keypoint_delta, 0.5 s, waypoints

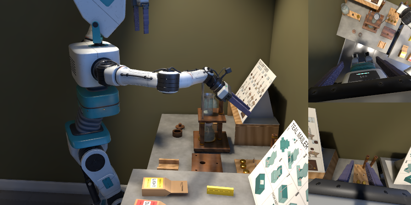R 419 555 1378, 75 64 -15, -20 -1 -98, 46. L -72 205 1674, 0 100 0, 37 0 -93, 128. Base. Camera 1555, -1 34 94, 100 3 0

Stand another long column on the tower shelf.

R585595418498499513507500512 L500500500500500500500500500 B500500500
